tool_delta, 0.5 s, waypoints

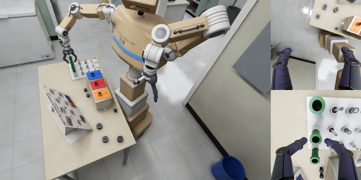R -521 960 1078, 0 100 0, 91 0 41, 44, tips 0 -31 146, 0 30 147. L 107 576 463, 0 100 0, -70 0 71, 126, tips 0 75 146, 0 -74 147. Base. Camera 1093, 8 78 63, 100 -10 0

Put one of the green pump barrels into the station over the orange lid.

R501500507500500500472t500509500i500490500 L500500500 B500500500
